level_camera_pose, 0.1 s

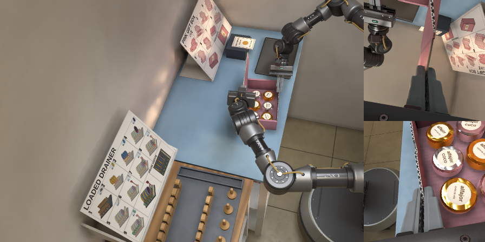R 289 1481 1130, -14 68 -72, -98 0 19, 3. L 99 1266 990, 16 42 90, -98 -3 19, 2. Base. Camera 2382, -11 83 55, 99 13 0
R572870533486568428402500519003 L525817498516542590402497519002 B500500500

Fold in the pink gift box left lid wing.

R572870533486568428402500519000 L529818497502538592409463517000
